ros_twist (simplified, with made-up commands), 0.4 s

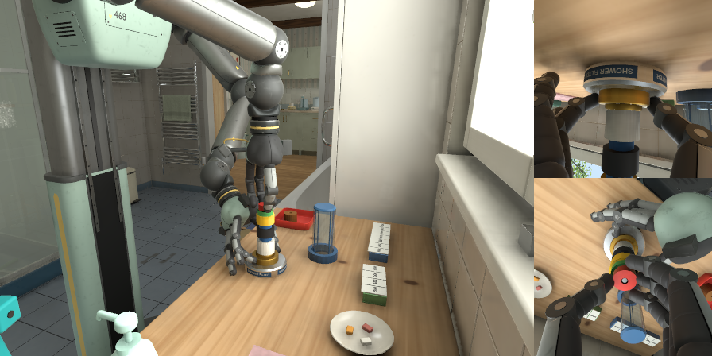R 521 -92 158, 0 0 -100, -62 78 0, 22, tips 0 -19 144, 23 12 145, 0 21 147, -23 13 145. L 513 -88 35, 70 -34 -62, 43 90 0, 52, tips 0 37 144, 23 -78 145, 0 -33 146, -23 -78 145. Base. Camera 773 -701 385, -36 90 -25, 93 38 0

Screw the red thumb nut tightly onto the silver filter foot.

right_twist: {linear: {x: -0.004, y: 0.000, z: 0.000}, angular: {x: 0.01, y: 0.01, z: -2.08}}
right_gripper: {position: 0.007}
right_thumb: {thumb_x: 0.000, thumb_y: -0.003, thumb_z: 0.003}
right_index: {index_x: 0.000, index_y: 0.003, index_z: -0.001}
right_middle: {middle_x: 0.000, middle_y: 0.003, middle_z: 0.002}
right_ring: {ring_x: 0.000, ring_y: 0.003, ring_z: -0.002}
left_twist: {linear: {x: 0.000, y: 0.000, z: 0.000}, angular: {x: 0.00, y: 0.00, z: 0.00}}
left_gripper: {position: 0.037}
left_thumb: {thumb_x: 0.000, thumb_y: 0.000, thumb_z: 0.000}
left_index: {index_x: 0.000, index_y: 0.000, index_z: 0.000}
left_middle: {middle_x: 0.000, middle_y: 0.000, middle_z: 0.000}
left_ring: {ring_x: 0.000, ring_y: 0.000, ring_z: 0.000}
cmd_vel: {linear: {x: 0.000, y: 0.000}, angular: {z: 0.000}}
